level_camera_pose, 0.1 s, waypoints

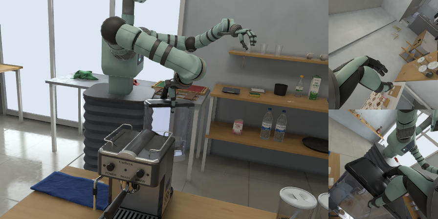R 39 305 1024, -6 99 14, -39 -15 91, 74, tips 14 -1 105, 19 87 105, 5 84 106. L 424 103 1451, 32 79 -52, -42 61 67, 27, tips 13 -19 104, 20 -59 105, 6 -59 106. Base. Camera 662, 2 30 95, 100 -8 0
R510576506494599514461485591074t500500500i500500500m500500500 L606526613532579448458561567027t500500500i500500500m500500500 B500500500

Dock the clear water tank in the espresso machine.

R506573503498599515483485597060t500531499i499485503m500481499
